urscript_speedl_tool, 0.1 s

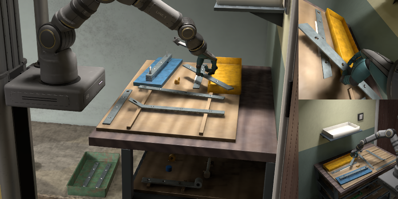R 210 562 1740, -4 100 -1, 90 3 44, 8, tips 14 22 92, 15 54 92, 5 31 60. Base. Camera 622, 0 35 94, 100 0 0

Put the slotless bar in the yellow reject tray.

speedl(in_tool([0.200, 0.227, -0.003, 0.01, 0.02, 1.24]), a=5)
rq_move(255)
set_thumb([0.000, 0.000, 0.000])
set_index([0.000, 0.000, 0.000])
set_middle([0.000, 0.000, 0.000])
set_base([0.000, 0.000, 0.00])
